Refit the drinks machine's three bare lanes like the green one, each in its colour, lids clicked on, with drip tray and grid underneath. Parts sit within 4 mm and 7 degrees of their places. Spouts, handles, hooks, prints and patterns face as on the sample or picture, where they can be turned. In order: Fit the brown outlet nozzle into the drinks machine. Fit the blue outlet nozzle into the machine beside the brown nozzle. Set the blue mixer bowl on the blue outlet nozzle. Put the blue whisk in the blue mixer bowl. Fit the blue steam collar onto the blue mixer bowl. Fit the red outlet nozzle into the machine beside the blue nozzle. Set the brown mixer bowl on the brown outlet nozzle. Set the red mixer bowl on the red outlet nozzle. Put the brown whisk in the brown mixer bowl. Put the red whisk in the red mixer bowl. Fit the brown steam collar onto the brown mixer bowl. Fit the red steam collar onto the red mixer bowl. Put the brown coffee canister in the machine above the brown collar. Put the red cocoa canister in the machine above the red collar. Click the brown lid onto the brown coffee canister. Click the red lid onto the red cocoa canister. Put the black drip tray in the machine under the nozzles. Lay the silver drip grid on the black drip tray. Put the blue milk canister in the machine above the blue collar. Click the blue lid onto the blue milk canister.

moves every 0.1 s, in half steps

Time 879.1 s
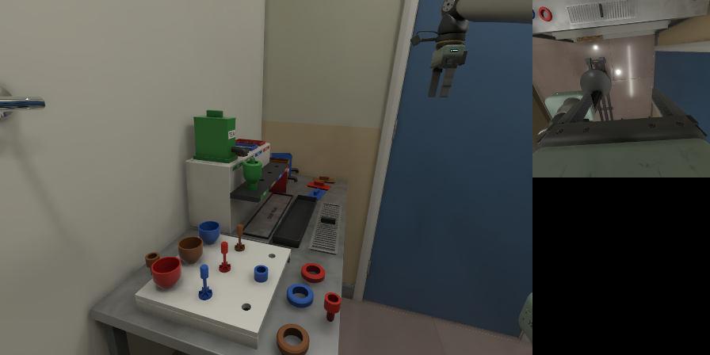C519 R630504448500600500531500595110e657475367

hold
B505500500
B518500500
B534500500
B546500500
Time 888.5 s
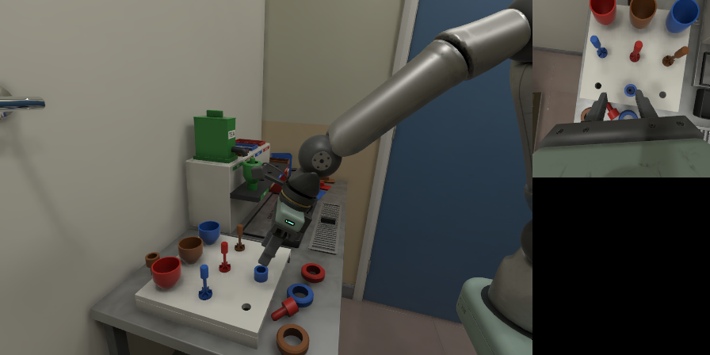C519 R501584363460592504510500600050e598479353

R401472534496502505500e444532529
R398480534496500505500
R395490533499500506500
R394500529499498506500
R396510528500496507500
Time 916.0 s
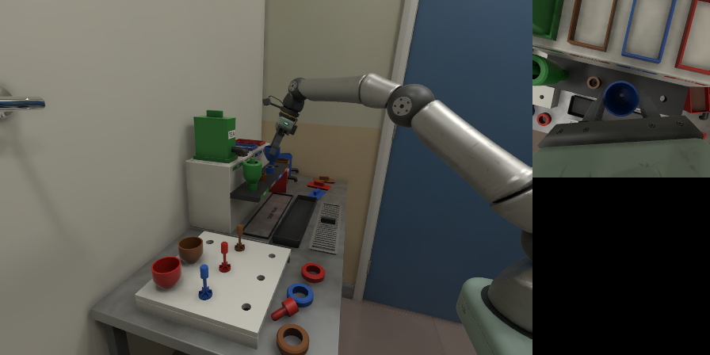C519 R508557476463593499500501600056e589510407

R486518535
R494506515501500502500
hold
R500498500
hold
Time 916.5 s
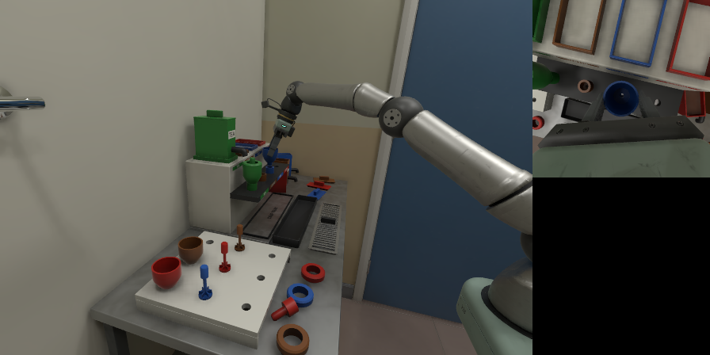C519 R507559479462593500500500600056e586517411

R500500500
hold
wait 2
R500502500
R502504499
R502510499
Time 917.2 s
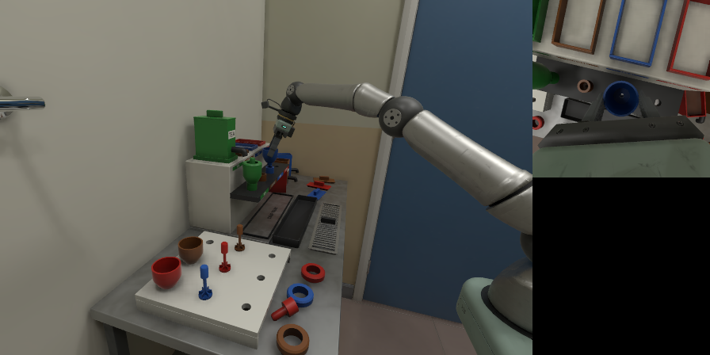C519 R507559479463593500500500600056e586516410

R500516500
R500522500
R500526500
R500528500
R498528501
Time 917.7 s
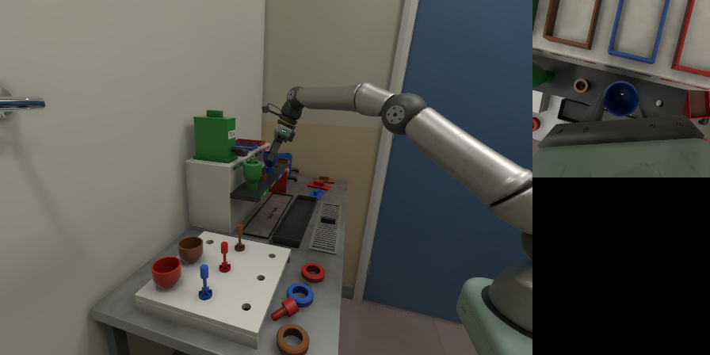C519 R507563479462593500500500600056e587515410

R500520500
hold
R500508500
R497502500
hold
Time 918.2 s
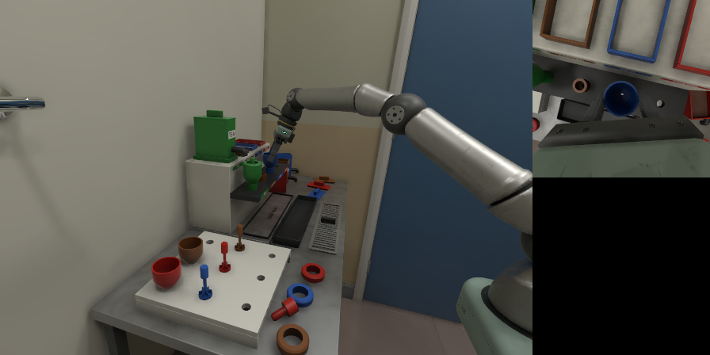C519 R507564479462593500500500600056e587515410

hold
R500500500
hold
hold
R500502500500498500514
hold
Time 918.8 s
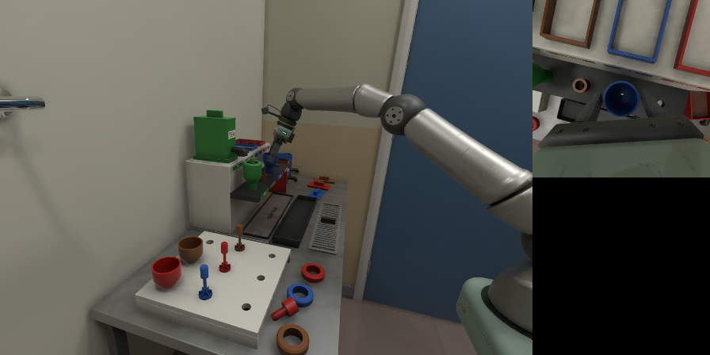C519 R507564479463593500499500600069e587516410

hold
hold
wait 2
R503486500
R506468498
R510448493
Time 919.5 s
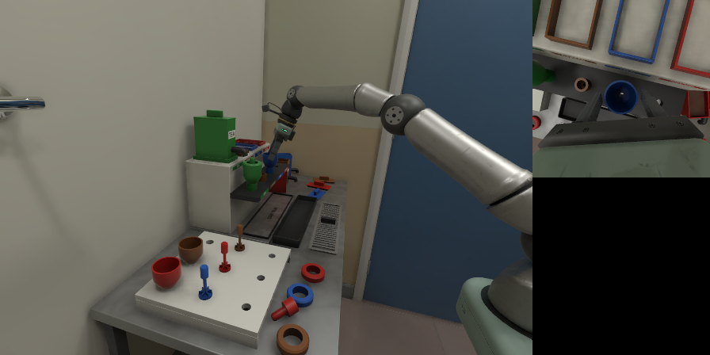C519 R508561479463593499499500600070e587515410

R508440481503500500465
R497450452504500499500
R483466420507500500500
R477476402509500498500
R478478397509500498500
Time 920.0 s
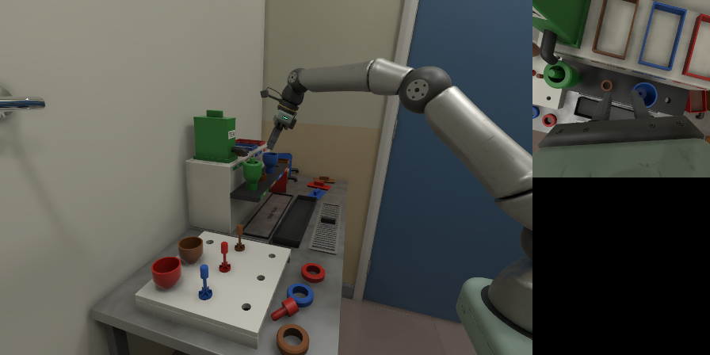C519 R506550466463593503499496600035e591499396

R475484396507498500500
R474488395506498501500
R475496394504500502500
R477506392502500503500
R479516391498500504500
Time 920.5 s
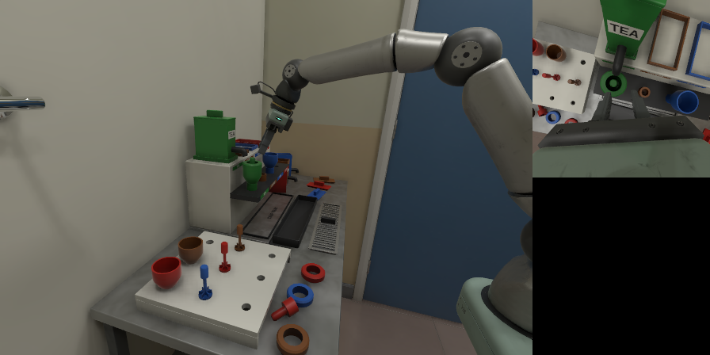C519 R500547437462592509499490599035e596486377

R479522391496500505500
R481530394495500506500
R482536396492500506500
R480540397492500506500
R478542397492500506500
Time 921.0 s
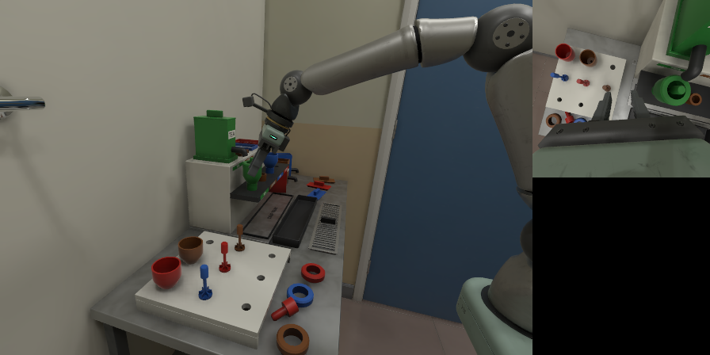C519 R494556405456590504499495600035e599481366

R474542399494500505500
R471544402494500505500
R468546401496500505500
R467544402496500505500
R464544405
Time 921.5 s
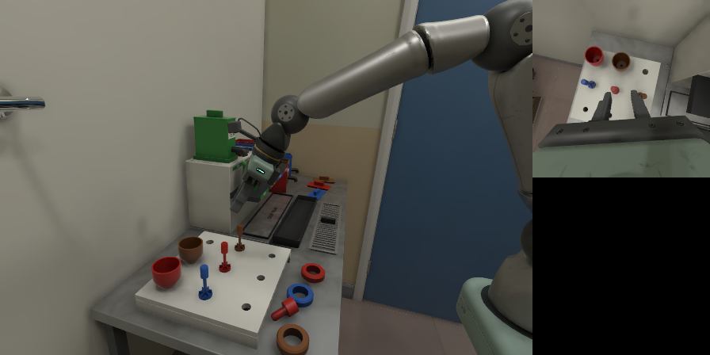C519 R485568378452588500500500600035e595481359

R462546409500500503500
R460544413500500503500e459520458
R463540420
R472530443
R484518465
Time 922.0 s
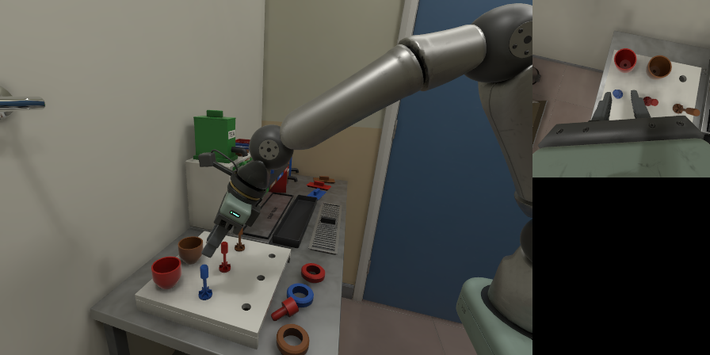C519 R476579356451587500500500600035e585487350

R494506485
hold
hold
R500502500
hold
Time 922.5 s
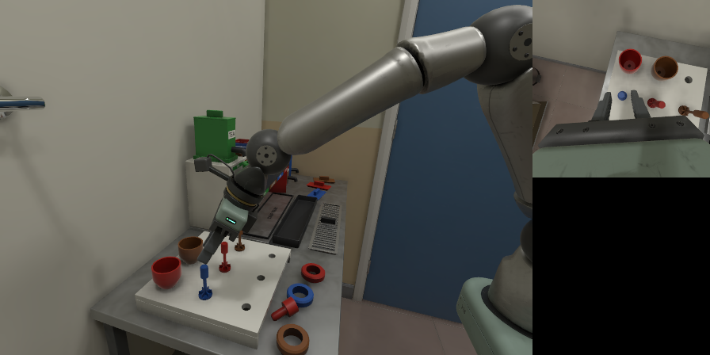C519 R475580354451587500500500600035e584487349

hold
hold
R498510501
R496524501
R494538499
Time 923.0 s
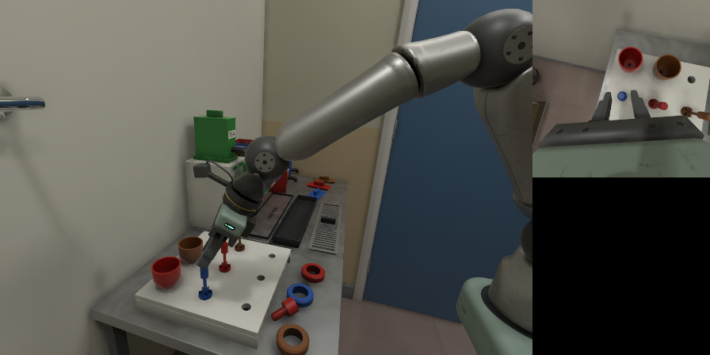C519 R474584354451587500500500600035e583488349

R494544499501500502500
R494540499
R496530501
R497514500
R500504500
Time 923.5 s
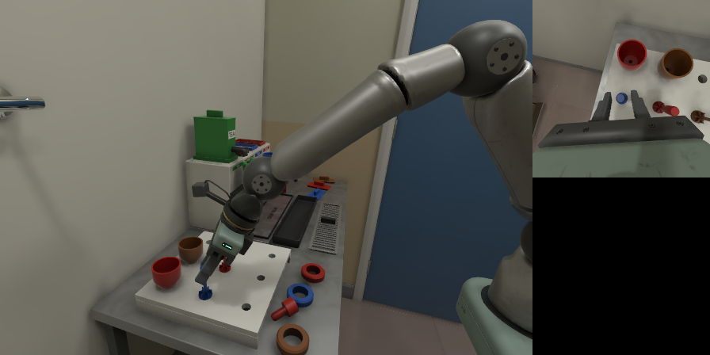C519 R473592354450587500500500600035e578492349

hold
R500500500500500500465
R500500500
hold
hold
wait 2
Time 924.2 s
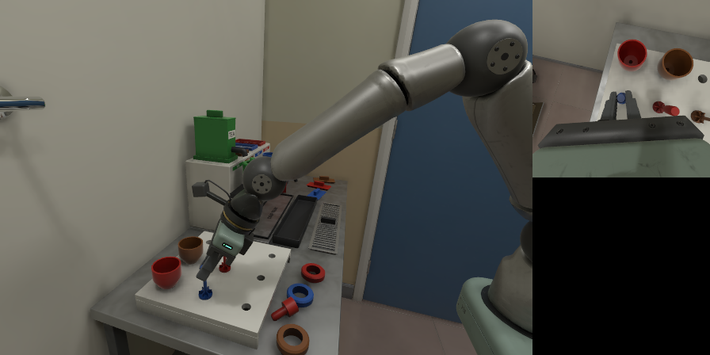C519 R473592354450587500500500600015e578492349

R500486500
R501470502
R503448508498498501500
R506430518497496500500
R514422539494494499500
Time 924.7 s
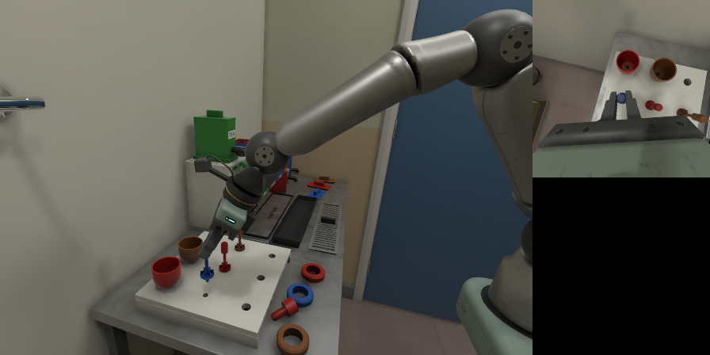C519 R474581356450587499498501600015e583488351

R520424557493492500500
R524426569490490500500
R526426571490488500500
R525428574493490500500
R526430575494492502500
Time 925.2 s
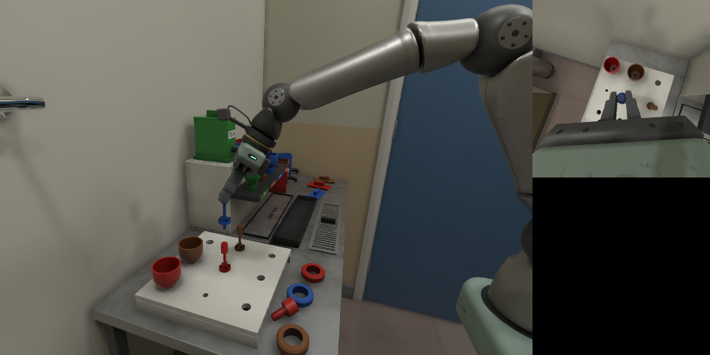C519 R481558376450586487489509599015e594482363

R524436579496494501500
R524440585498496501500
R523444588500498503500
R524446592502500503500
R520452597505502504500
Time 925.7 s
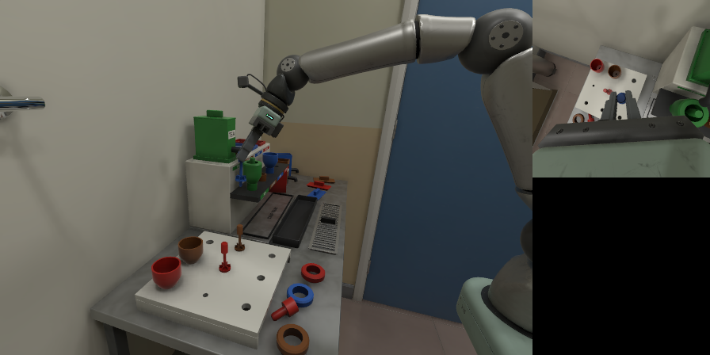C519 R488542400449585485486508599015e600481371

R519456598506504505500
R519458598506506505500
R520460600506508505500
R521468602506508505500
R521474604507508502500
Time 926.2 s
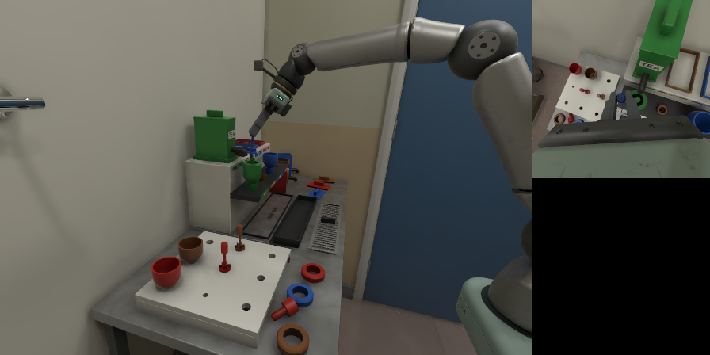C519 R494532428444583494492502600015e601484379

R522482606506510501500
R525492606504510499500
R526502608503512500500
R525510606502512499500
R525520604502512496500
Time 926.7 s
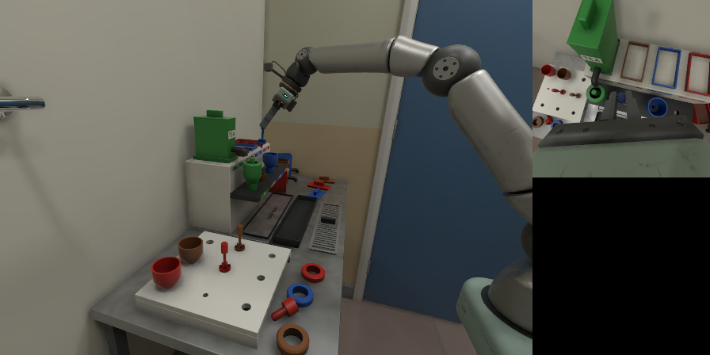C519 R500531454445583501501499600015e597492391

R527526602501514494500
R525532594498514494500
R522534583498512494500
R517528560499510496500
R509516536500506497500
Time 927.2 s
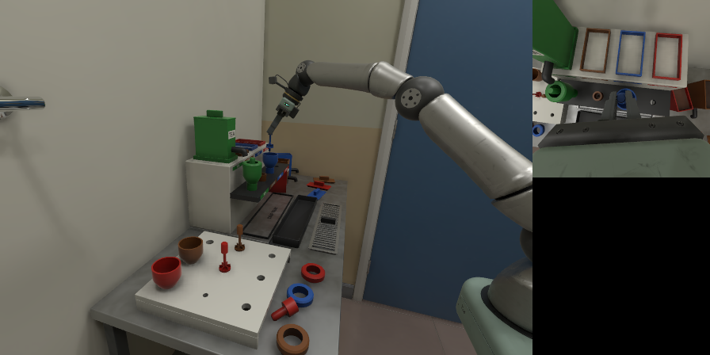C519 R506539478450586506513500599015e592506405

R505506516
hold
hold
hold
hold
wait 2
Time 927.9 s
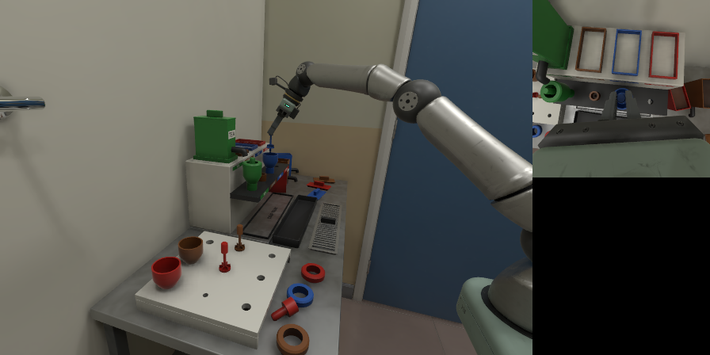C519 R507540480450586507513500599015e592507407

R500514500
R500530500
R500546500
R502556499
R502556499
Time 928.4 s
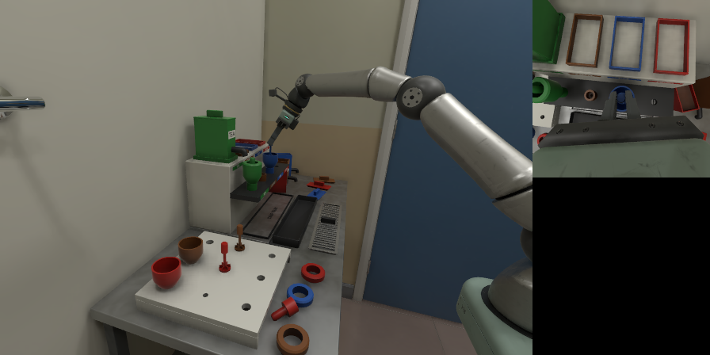C519 R507549480450586507513500599015e593505406

R500548500
R499536498
R500526500
R502516499499500498500
R500514500
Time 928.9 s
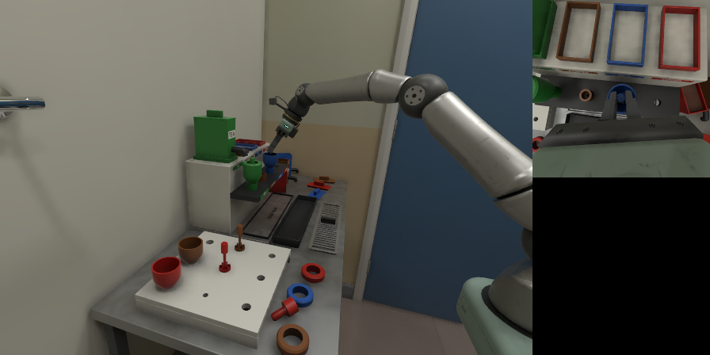C519 R507556479450586507513500599015e594504406

R500508500
R500502500
R500500500
hold
hold
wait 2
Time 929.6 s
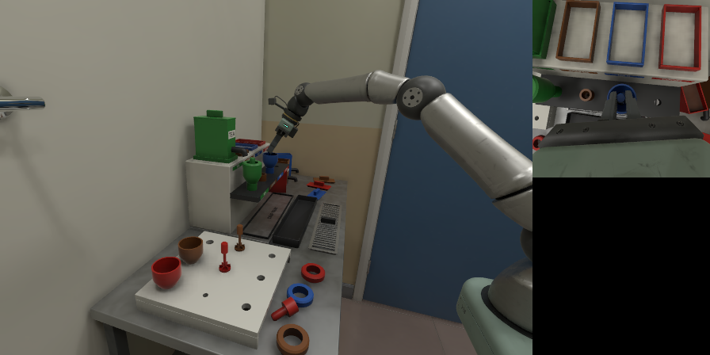C519 R507556479451587506513500599015e593505406

R500500500500500500514
hold
hold
hold
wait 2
R504488499
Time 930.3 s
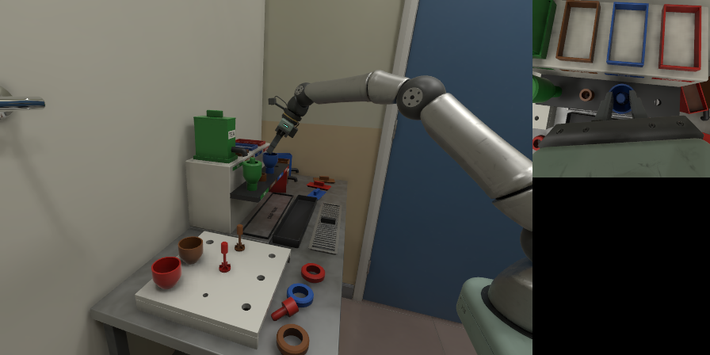C519 R507556479451587506513500599029e593505406

R509474498
R515458494
R521452484
R524474465502498496500
R521504444504494495500
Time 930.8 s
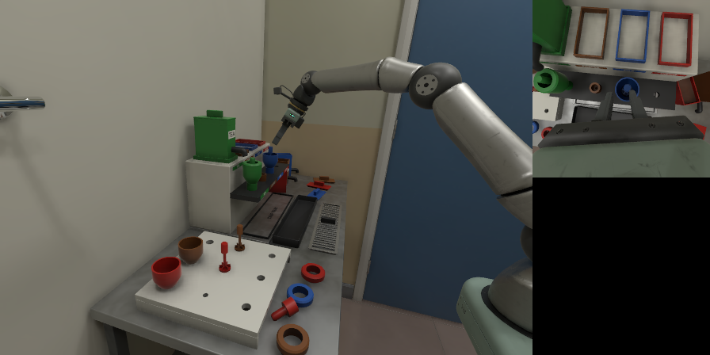C519 R512548474452587507512499599029e597499401

R520526423505492494500
R522536409507492492500e524442429
R522540403506490491500e523450430
R521542404504490492500
R519544406501490494500
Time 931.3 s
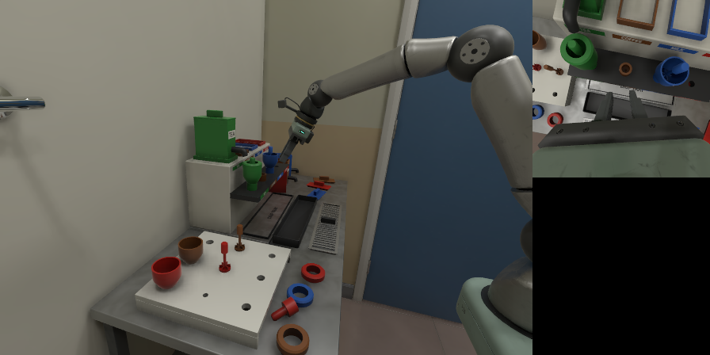C519 R517558449457590508503493600029e604484384

R514546402499490496540
R512548403498490497540
R510546403496490498540
R508548404494490499515
R508548404494488502500
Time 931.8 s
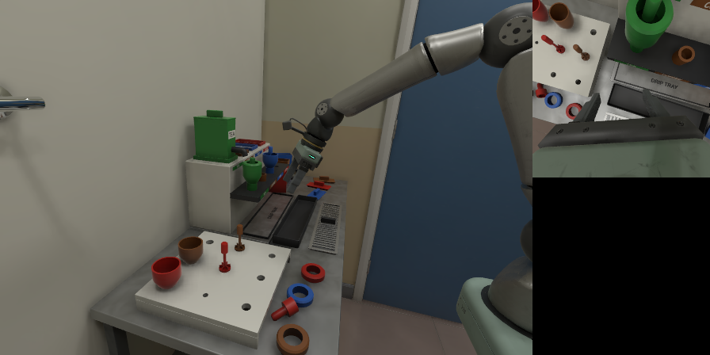C519 R520571422457590501494496600076e610478374

R508548404494488502500
R505548404494488499500
R505550404496486498500
R508548404497484500500
R508546404498484497500
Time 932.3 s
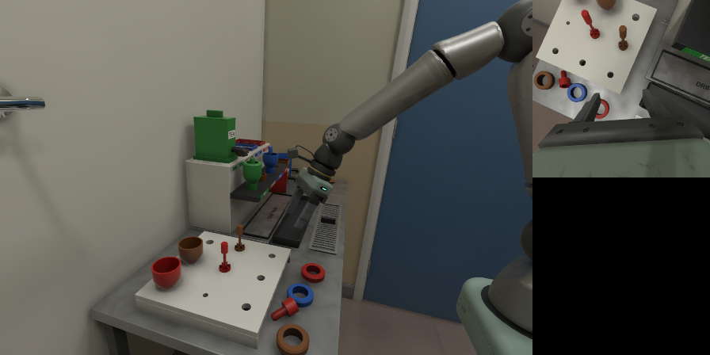C519 R522585395458590492480500598076e611477369

R507548402499484496500
R507548402499482496500
R508546404500480497500
R506544411502480496500
R506538421501482494500
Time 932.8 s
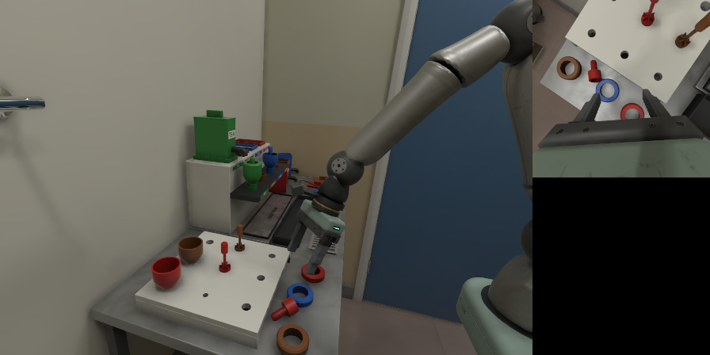C519 R524597370464592486464500593076e607477366

R504528442502488496500
R504518465502492499500
R502508483
hold
hold
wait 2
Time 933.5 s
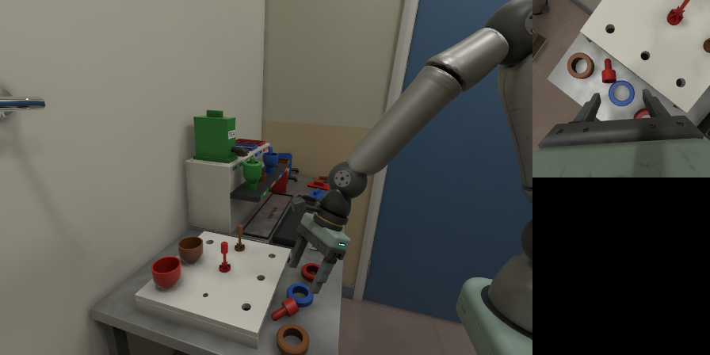C519 R525601363465593485459500591076e604478365

hold
hold
R500510500
R497524500
R497538500
R497544500
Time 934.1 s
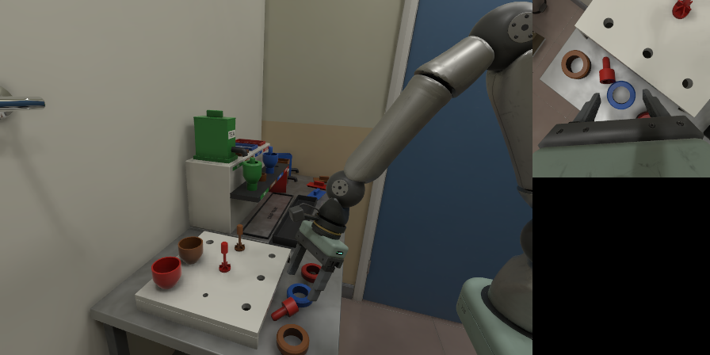C519 R524607363466593485459500591076e601480367

R497538500
R497528500
R499514498
hold
hold
R500500500500500500460
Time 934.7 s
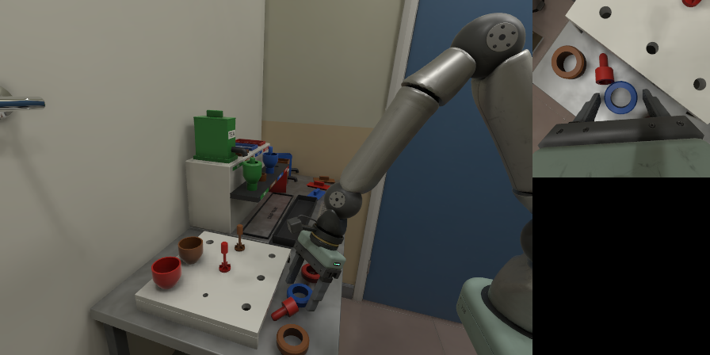C519 R524612363465593485459500591076e596483371

R500500500500500500460
R500500500500500500460
R500500500500500500490
R500500500500500500490
R500500500500500500490
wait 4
R504488502
R509472506
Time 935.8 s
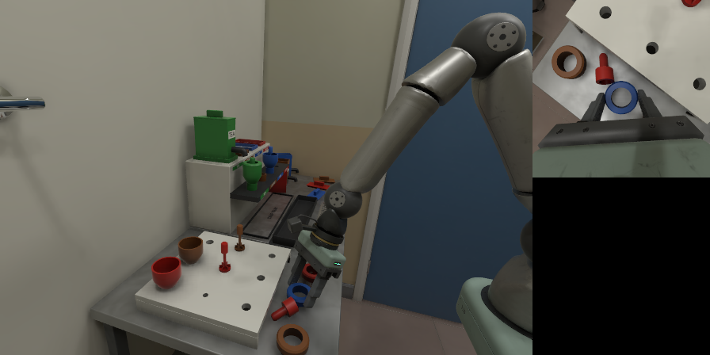C519 R524611363465593485459500591059e597483370

R512458513
R510448527499502498500
R504442552
R496440571499504498500
R492438583499506498500
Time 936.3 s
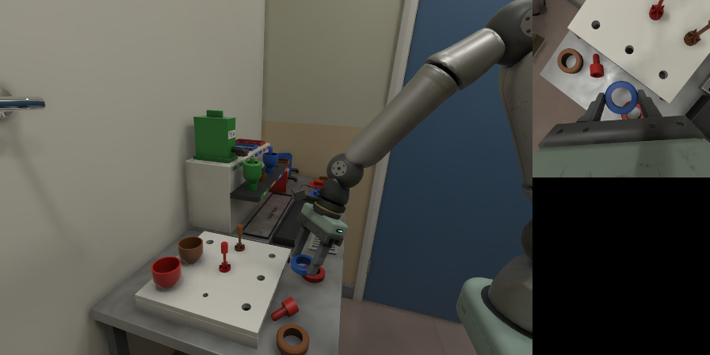C519 R526597374466593485461501592059e607478368

R492436586499506498500
R490434587500506500500
R489434586500508500500
R489432586502510499500
R488432584502512499500
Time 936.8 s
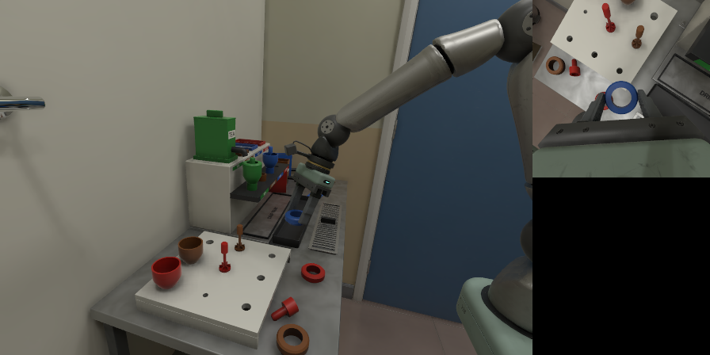C519 R524580395466593486466502594059e612477369

R485430584503514500500
R485432584503514500500
R487432582503514500500
R488432584503514500500
R485434586503516500500
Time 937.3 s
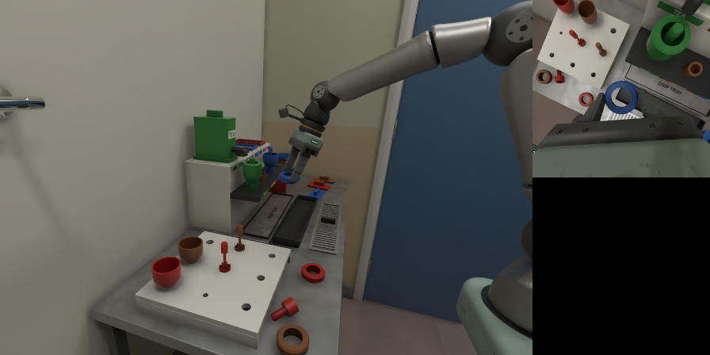C519 R520559420465593493480499598059e611478373

R484440589503518500500
R484448595503518500500
R482456599501520502500
R478468601500522500500
R479478606500524500500
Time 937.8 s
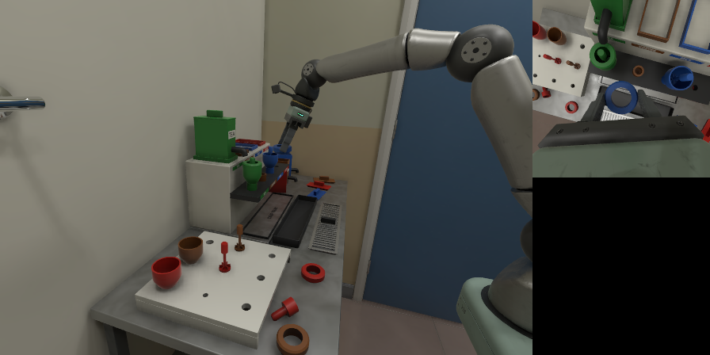C519 R515546444464593500496498600059e602486385

R476490608500526503500
R476500608500526503500
R474508599500526503500
R477514590500524503500
R484512565500518503500
